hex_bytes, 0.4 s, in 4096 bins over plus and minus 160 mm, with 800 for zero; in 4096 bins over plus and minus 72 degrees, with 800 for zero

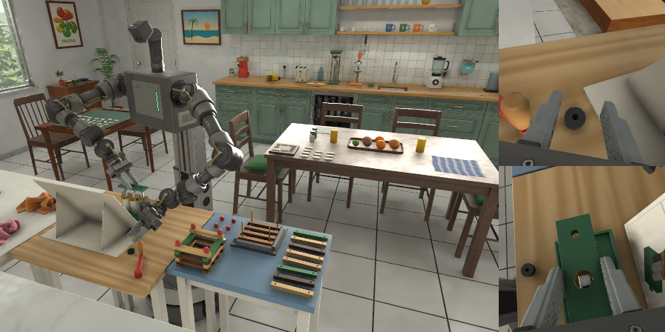R -548 706 1398, 57 79 -21, -34 0 -94, 40. L -476 805 1131, -67 56 -50, -60 0 80, 41. Base. Camera 880, 0 40 92, 100 1 0

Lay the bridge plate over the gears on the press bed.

7797F78AD800800800FD88008008008008008009F9800800800
